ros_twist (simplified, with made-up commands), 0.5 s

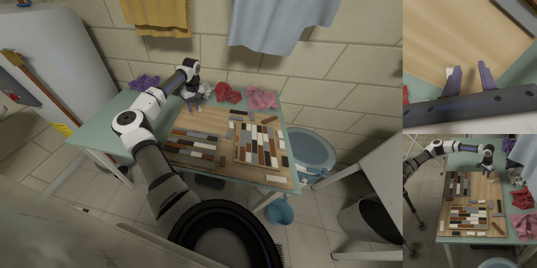R 797 251 848, -1 -1 -100, -77 63 0, 32. Base. Camera 244 24 1320, 62 20 -76, 31 -95 0

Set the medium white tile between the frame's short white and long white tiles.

twist: {linear: {x: 0.140, y: -0.005, z: -0.024}, angular: {x: 0.02, y: -0.01, z: -0.52}}
gripper: {position: 0.032}
cmd_vel: {linear: {x: 0.000, y: 0.000}, angular: {z: 0.000}}
